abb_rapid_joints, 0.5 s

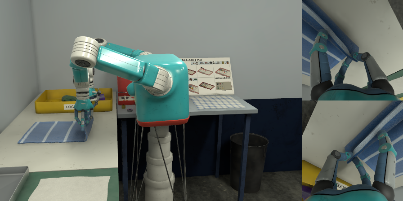R joints 101 48 -96 117 -82 68 -95, 377 -120 79, -1 1 -100, 100 1 -1, 0, tips 0 -8 120, 75 0 122, 0 6 119, -76 0 121. L joints 113 48 -109 119 -76 57 -96, 372 132 83, -1 0 -100, -100 -1 1, 0, tips 0 4 123, 76 0 122, 0 -9 121, -85 0 118. Torso joints 379. Base. Camera 174 1534 573, -8 -96 -26, -100 8 0
T_ROB_R: MoveAbsJ [101.4,48.1,-95.6,117.3,-82.0,68.0,-94.8], vmax, fine, tool0;
T_ROB_R: g_MoveTo 0.5;
T_ROB_R: Set_thumb [0.0,-7.8,119.8];
T_ROB_R: Set_index [75.2,0.0,121.8];
T_ROB_R: Set_middle [0.0,6.1,118.8];
T_ROB_R: Set_ring [-76.0,0.0,121.4];
T_ROB_L: MoveAbsJ [113.2,47.9,-109.2,119.4,-76.1,57.5,-95.5], vmax, fine, tool0;
T_ROB_L: g_MoveTo 0.0;
T_ROB_L: Set_thumb [0.0,4.4,122.7];
T_ROB_L: Set_index [75.6,0.0,122.0];
T_ROB_L: Set_middle [0.0,-8.8,120.8];
T_ROB_L: Set_ring [-85.0,0.0,117.6];
Set_torso [379.4];
Set_base [0.0,0.0,0.0];

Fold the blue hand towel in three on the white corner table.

T_ROB_R: MoveAbsJ [97.0,41.9,-94.4,93.4,-79.4,70.8,-112.9], vmax, fine, tool0;
T_ROB_R: g_MoveTo 0.0;
T_ROB_R: Set_thumb [0.0,13.6,103.1];
T_ROB_R: Set_index [75.8,0.0,122.1];
T_ROB_R: Set_middle [0.0,-23.8,91.3];
T_ROB_R: Set_ring [-76.1,0.0,121.5];
T_ROB_L: MoveAbsJ [106.3,42.5,-107.1,96.0,-71.8,62.5,-113.3], vmax, fine, tool0;
T_ROB_L: Set_thumb [0.0,-23.7,96.9];
T_ROB_L: Set_index [75.6,0.0,122.1];
T_ROB_L: Set_middle [0.0,27.1,87.8];
T_ROB_L: Set_ring [-85.6,0.0,117.2];
Set_base [-0.1,0.0,0.0];
